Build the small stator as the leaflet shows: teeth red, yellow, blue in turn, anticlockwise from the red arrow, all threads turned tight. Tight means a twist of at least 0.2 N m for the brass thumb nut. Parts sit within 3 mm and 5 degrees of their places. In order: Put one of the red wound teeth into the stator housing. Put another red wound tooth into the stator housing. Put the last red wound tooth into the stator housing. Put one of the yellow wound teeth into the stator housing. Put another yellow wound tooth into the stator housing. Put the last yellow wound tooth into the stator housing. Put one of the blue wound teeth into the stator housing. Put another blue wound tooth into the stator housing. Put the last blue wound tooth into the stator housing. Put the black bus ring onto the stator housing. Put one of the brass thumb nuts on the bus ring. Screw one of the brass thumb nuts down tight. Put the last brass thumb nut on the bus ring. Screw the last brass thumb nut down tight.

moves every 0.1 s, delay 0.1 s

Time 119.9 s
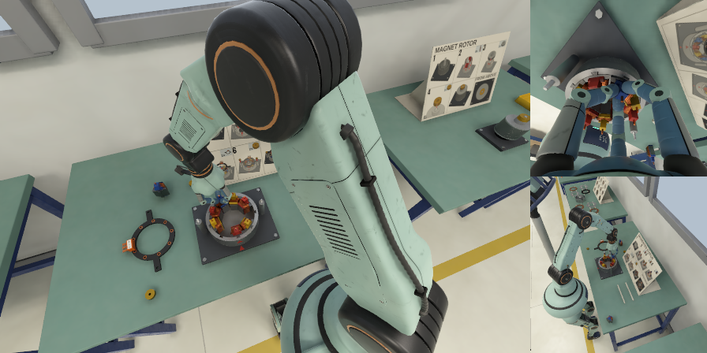C555 R464653333510599496577494564008t500492645i513507646m488506645e504526298

R500504500t501503498
R500503500t501503498
Rt501503499
Rt501503499
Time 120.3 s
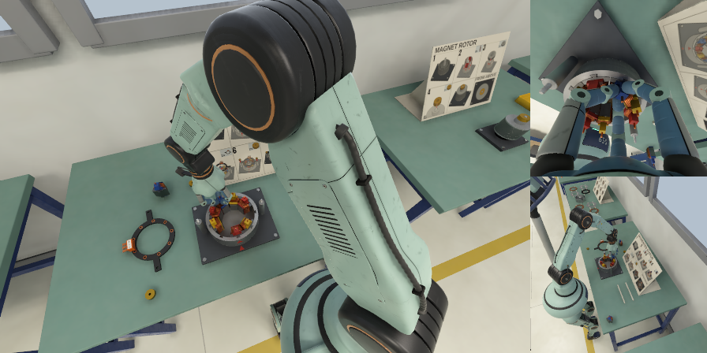C555 R464654333510599496577494564008t500492645i513507646m488506645e503527299

Rt501503499
R500501500t501503499
Rt500501499i491498496m510498495
Rt500499500i500499500m501500500
Rt500498500i502501500m498501500
Rt500496500i503502500m497502500
R500501500t500488501i507505500m493505500
Rt500488501i508506500m492506500
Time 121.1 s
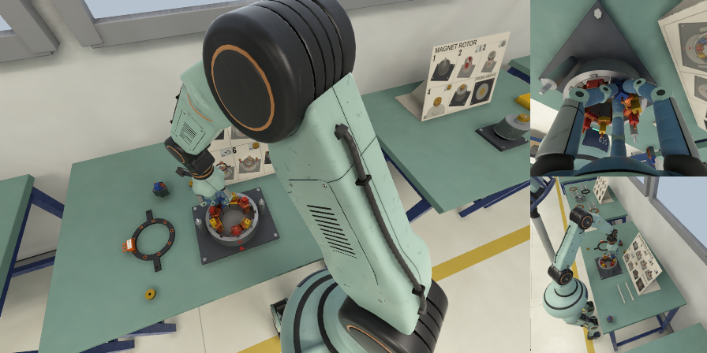C555 R464654333510599496577494564014t500489645i516508646m485508645e503527299

Ri504504501m495504501
Rt500495501i500501501m499501501
R500499499t500495502
R500498499
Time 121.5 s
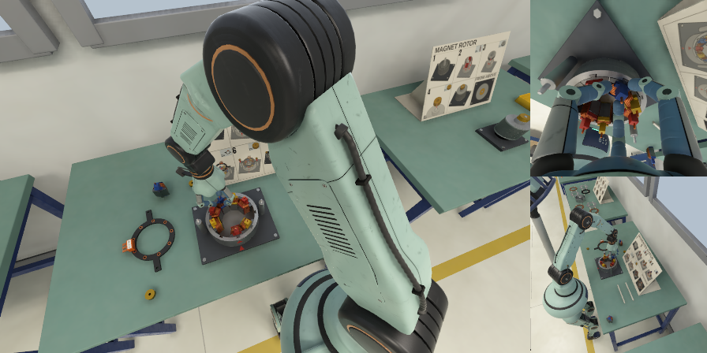C555 R464654333510599496577494564029t500480646i521512647m479512646e503527299

R500494499t500495501
R500490499t500495501
R500487499
R500486500
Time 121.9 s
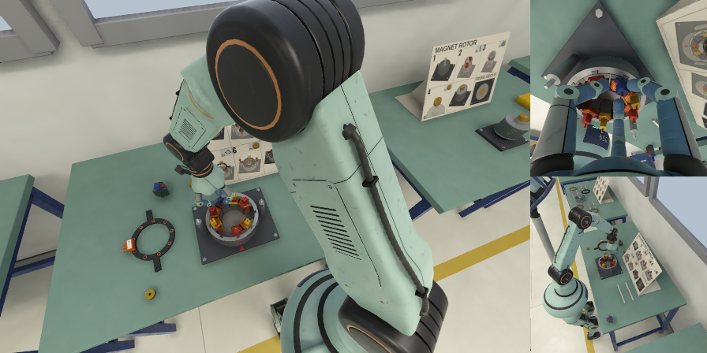C555 R464650333510599496577494564031t500475647i520511647m480511646e505525297

R501482501500501500500t500499500
R505476501501503500500t500502500
R516478503501509500500
R531487505502517500500
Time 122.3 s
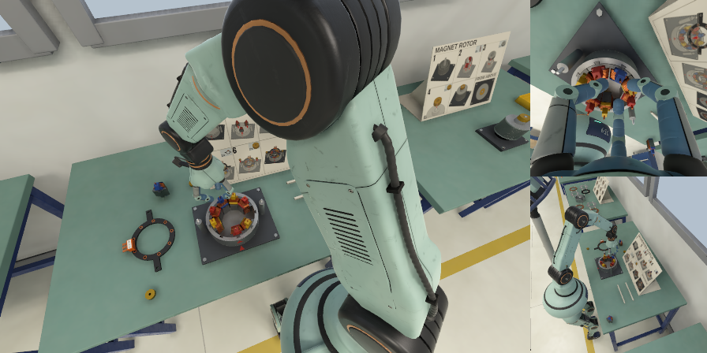C555 R466642333510599497579494561031t500475647i520511647m480511646e508522295

R545496508503525500500
R557499509503532500500
R564500508503536500500
R565500507503536500500
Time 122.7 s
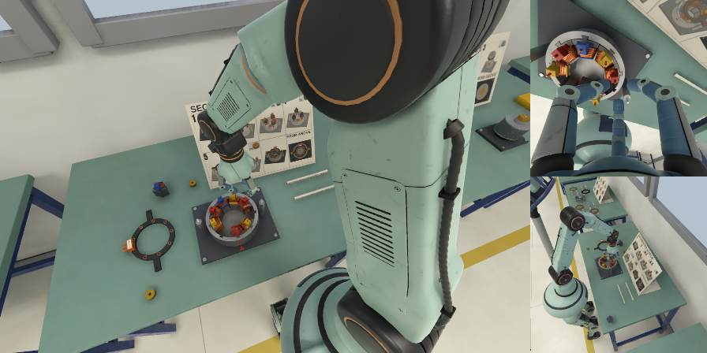C555 R487640337508600497597493523030t500477647i520511647m480511646e520516292

R565500506504536500500
R566500504504537499500
R566500503503536499500
R566500502502536500500
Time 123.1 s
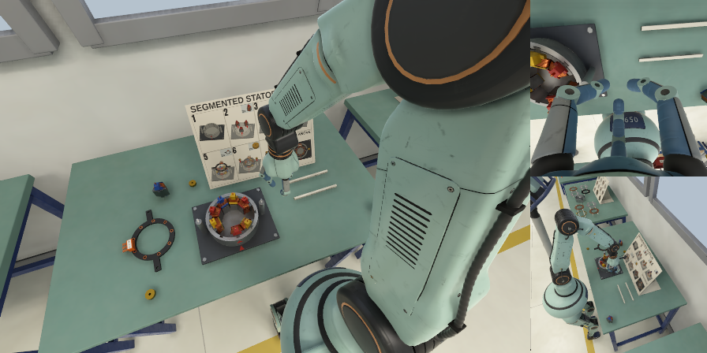C555 R515640339506600498595494468030t500477647i520511647m480511646e533511289

R566500500502536500500
R566500499503536499500
R565500498502536499500
R565500497502537500500
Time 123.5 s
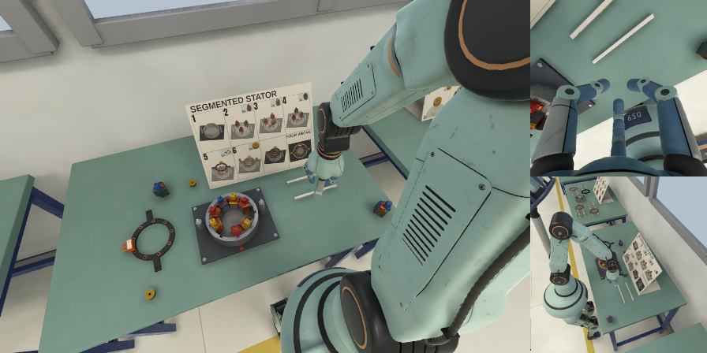C555 R548640339503600499559497419030t500477647i520511647m480511646e545509286

R565501495502536500500
R565500494501536499500
R564501493501537499500
R562504493501536500500
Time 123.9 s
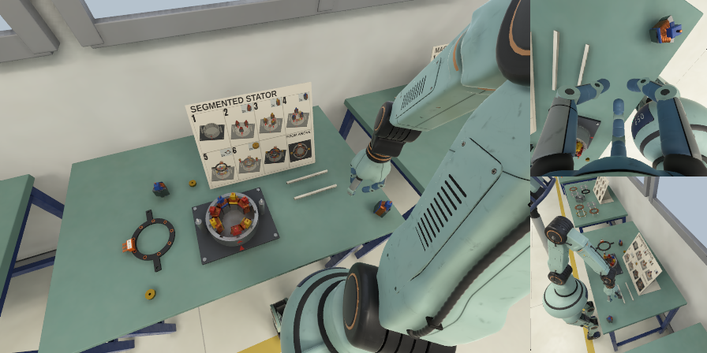C555 R572640337501600499514499401030t500477647i520511647m480511646e551509286

R559509492500534500500
R552517493500530500500
R537519495500522499500
R521514497500513499500
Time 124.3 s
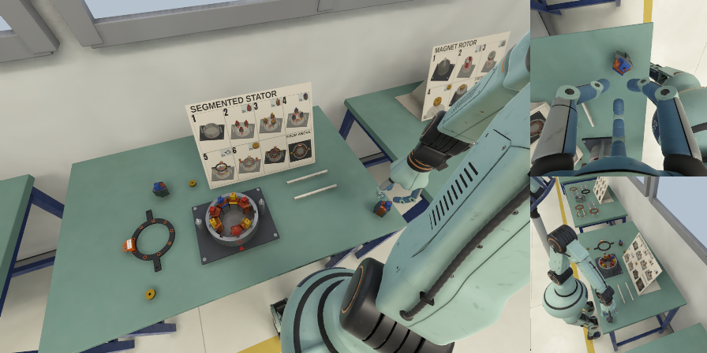C555 R595645333499600500466500406030t500477647i520511647m480511646e563512291

R510507499500506499500
hold
hold
hold
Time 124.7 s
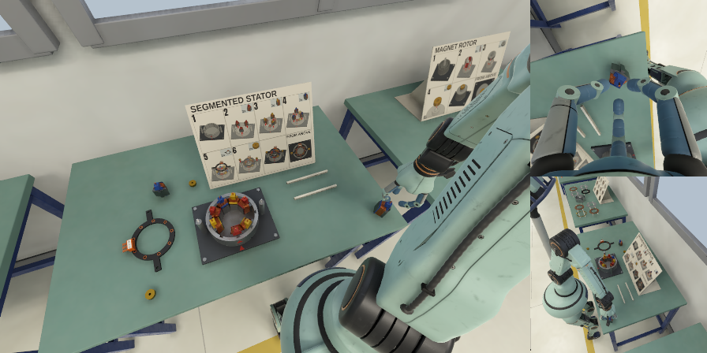C555 R600648333500600500458500409030t500477647i520511647m480511646e567514294

hold
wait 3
R500503500
R500507500
R499510500500501500500
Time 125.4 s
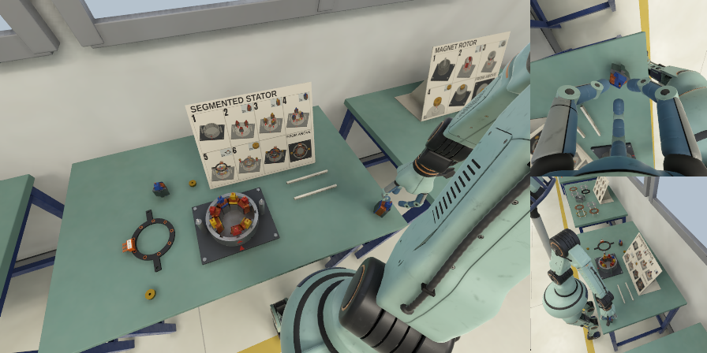C555 R600649333500600500459500409030t500477647i520511647m480511646e567514294

R499513500
R500514500
R500513500
R500510500
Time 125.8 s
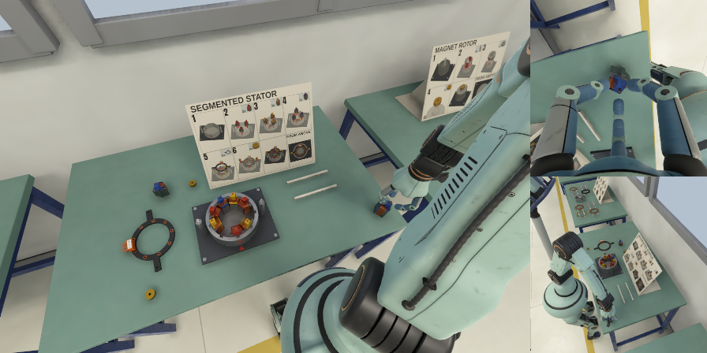C555 R599654333500600500458500409030t500477647i520511647m480511646e570517298

R500507500
hold
hold
hold
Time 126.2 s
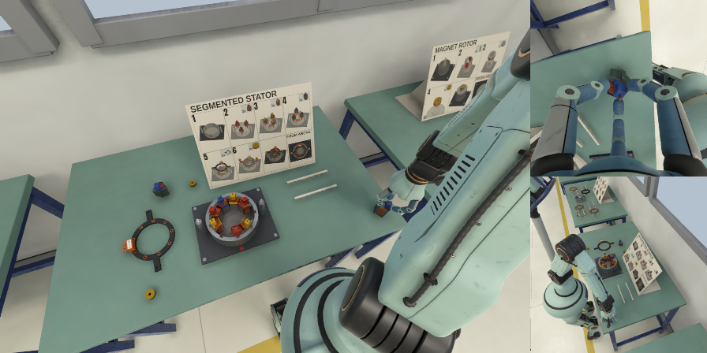C555 R599657333500600500458500409030t500477647i520511647m480511646e571518300

Rt500506500i495497500m504498500
hold
Rt500506500i495497500m504498500
Rt500506500i495497500m504497500
Rt500506500i495497500m504497500
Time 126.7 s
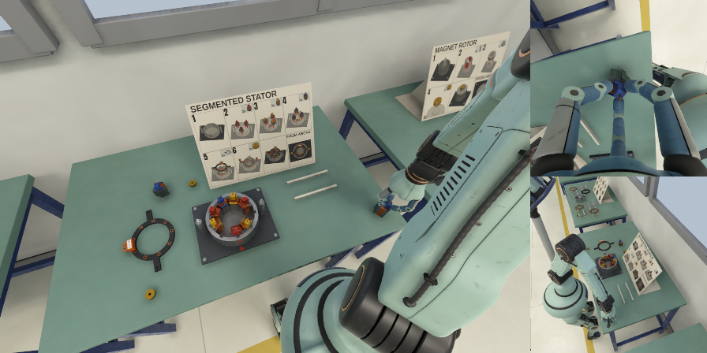C555 R599657333500600500458500409020t500482647i516509647m484510647e571518300

Rt500506500i497499500m504497500
Rt500506500i499500499m501500500
Rt500502499i497499498m502500499
Rt500505497i490495495m508496496
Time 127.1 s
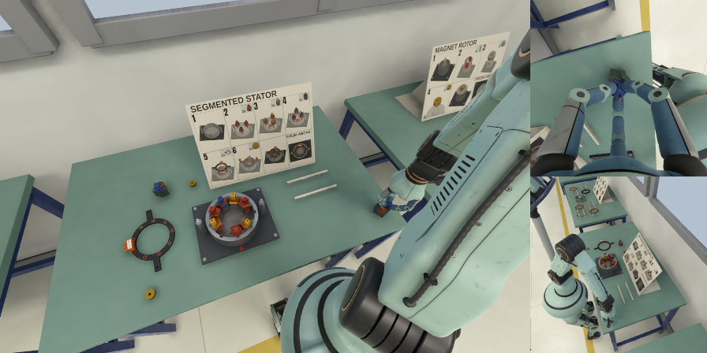C555 R599657333500600500458500409013t500488648i514508648m485508647e571518300

Rt500509494i484491492m515492492
Rt500513493i480489489m519490489
Ri482491489
R498497500500499500500t500511494i482492490
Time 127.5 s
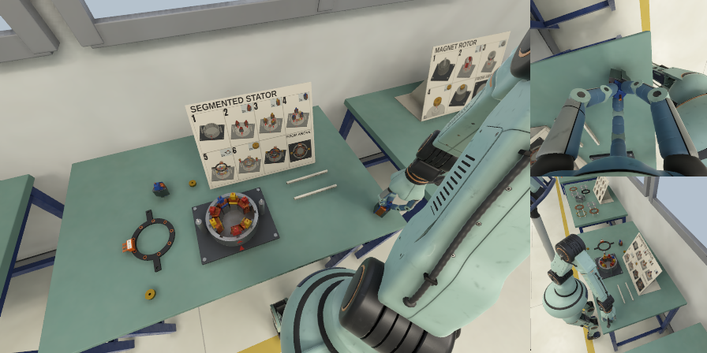C555 R599657333500600500458500409010t500490646i512506647m487507647e571518300

R495492501500495500500
R487480504500486500500
R475464507500473500500i481493490
R463451509500461500500
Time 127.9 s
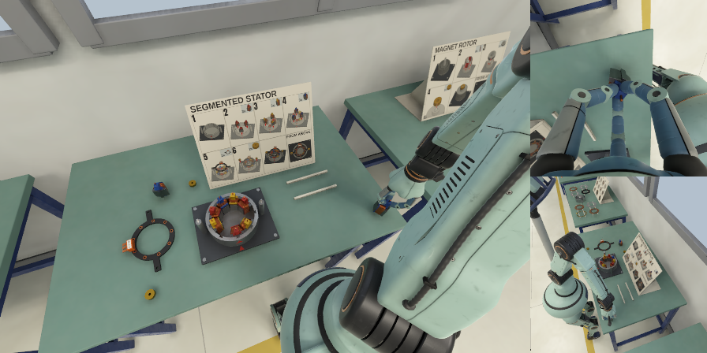C555 R596653334500600500467500406008t500491646i512505646m487506646e568516297

R456446509500454500500
R452451508499450501500
R451463507499449501500i481494490m519493490
R450477506499449501500
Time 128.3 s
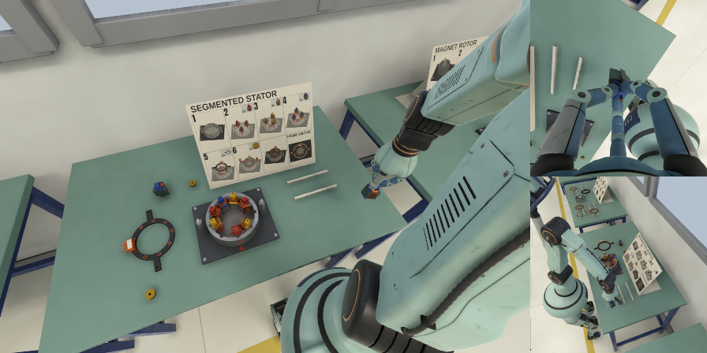C555 R576630338501600500541500409008t500491645i512505647m487506646e550506278

R449489504499448501500
R448497501499448501500
R448499499500449501500
R448500498500449501500t500509495i481494489m520494489
